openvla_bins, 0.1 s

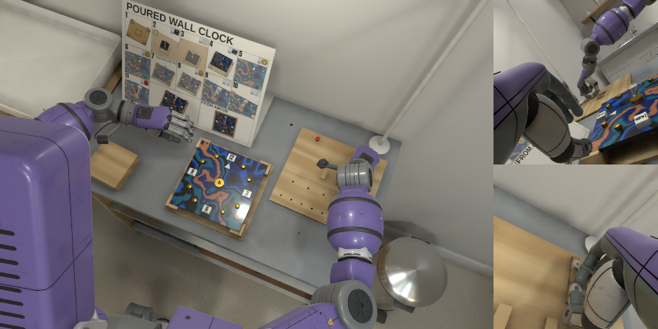R 299 10 1103, 3 34 94, 59 -76 26, 3, tips 17 33 106, 18 59 108, 7 43 74, -10 40 66. L -172 -70 1050, 63 40 67, -76 13 64, 30, tips 15 -24 124, 21 -70 126, 4 -69 126, -12 -70 122. Base. Camera 1033, 0 -38 -92

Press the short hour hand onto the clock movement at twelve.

128 127 126 128 128 128 1 128 128 128 128 127 128 128 128 127 128 128 127 128 128 128 128 128 128 81 128 128 128 128 128 128 128 128 128 128 128 128 128 128 128
